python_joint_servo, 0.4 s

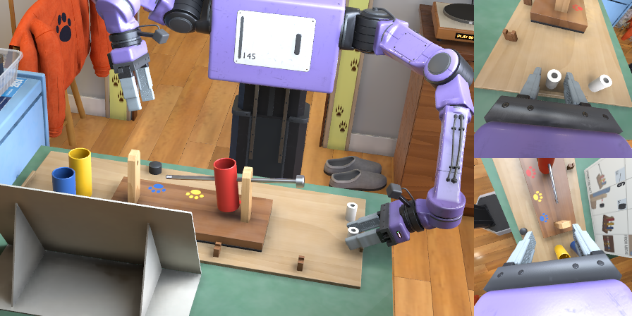R joints 150 61 43 108 -33 -84 154, 501 -259 262, 22 29 -93, 97 -12 19, 74. L joints 99 39 35 59 35 -84 84, 581 240 34, -5 -84 -53, -100 5 1, 46. Torso joints 767. Base. Camera 1998 94 1066, -85 -7 -52, -13 99 7
right.servo_j([2.620, 1.071, 0.747, 1.879, -0.569, -1.465, 2.685])
right.gripper.move(0.074)
left.servo_j([1.729, 0.679, 0.615, 1.035, 0.605, -1.470, 1.471])
left.gripper.move(0.046)
torso.move(0.767)
base.move(0.000, 0.000, 0.000)

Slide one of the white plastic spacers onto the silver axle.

left.servo_j([1.728, 0.676, 0.613, 1.039, 0.601, -1.455, 1.462])
